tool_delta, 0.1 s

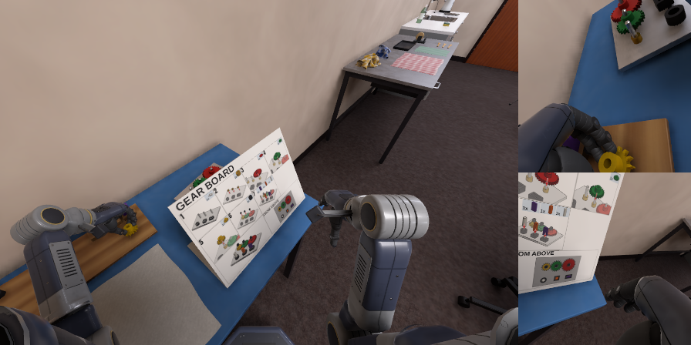R 183 467 273, 0 100 0, 0 0 100, 96, tips 15 -12 123, 21 106 124, 4 106 125, -13 107 122, -28 104 102. L -437 597 326, -1 100 0, -22 0 -97, 16, tips 15 -32 124, 24 -64 125, 6 -63 125, -9 -40 59, -21 -39 54. Base. Head 0 46. Camera 1477, 0 72 70, 100 0 0

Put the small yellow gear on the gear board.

R500500500 L501498472500500500485t501486496i499507498m500507497r500499499l500500499 B500500500
